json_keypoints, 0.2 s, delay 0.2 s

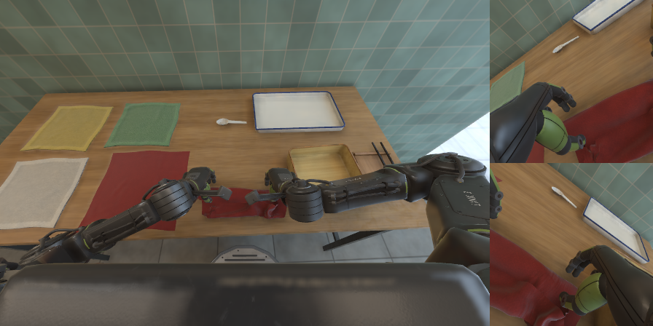R 328 -83 42, 3 9 -100, 100 3 3, 35, tips 15 24 124, 23 73 125, 6 73 125, -10 40 66, -22 39 59. L 331 111 44, 2 -11 -99, -100 -3 -2, 50, tips 15 -14 125, 24 -79 125, 6 -79 126, -10 -40 66, -22 -39 59. Base. Head 0 57. Camera 91 0 577, 54 0 -84, 0 -100 0
{"right": {"points": [325.2, -94.4, 161.9, 300.8, -84.0, 41.7, 355.6, -82.4, 43.2], "thumb": [15.3, 23.5, 123.8], "index": [23.3, 73.1, 124.7], "middle": [6.1, 73.4, 124.5], "ring": [-9.9, 40.1, 65.6], "little": [-21.6, 39.4, 58.9]}, "left": {"points": [328.7, 124.6, 162.9, 296.0, 109.9, 43.2, 366.0, 112.0, 44.3], "thumb": [14.6, -14.1, 124.6], "index": [23.9, -79.5, 125.1], "middle": [5.9, -78.9, 125.7], "ring": [-9.8, -39.9, 66.3], "little": [-21.8, -39.5, 59.1]}, "base": [0.0, 0.0, 0.000], "head": [-0.002, 0.999]}

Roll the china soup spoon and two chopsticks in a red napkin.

{"right": {"points": [323.9, -98.8, 157.8, 297.0, -90.6, 37.1, 358.6, -88.7, 39.3], "thumb": [15.3, 18.5, 124.8], "index": [23.6, 74.6, 125.2], "middle": [6.9, 75.7, 124.8], "ring": [-9.9, 40.1, 66.7], "little": [-21.4, 39.6, 59.4]}, "left": {"points": [330.2, 121.0, 159.0, 297.2, 108.9, 39.1, 367.2, 110.4, 40.1], "thumb": [14.6, -14.3, 124.6], "index": [23.8, -79.5, 125.1], "middle": [5.9, -79.0, 125.7], "ring": [-9.8, -39.9, 66.4], "little": [-21.6, -39.5, 59.2]}}
